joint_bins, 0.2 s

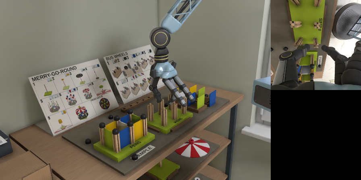R joints 0 48 41 110 -45 44 -134, 574 315 160, -6 -4 -100, -92 -38 7, 37, tips 0 -32 176, 30 124 157, 0 29 178, -30 124 157. Torso joints 619. Camera -377 849 627, 86 -36 -36, -40 -91 -5

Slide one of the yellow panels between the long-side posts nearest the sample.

136 131 128 122 128 131 117 56 128 130 128 128 128 128 128 126 128 128 128 128 128
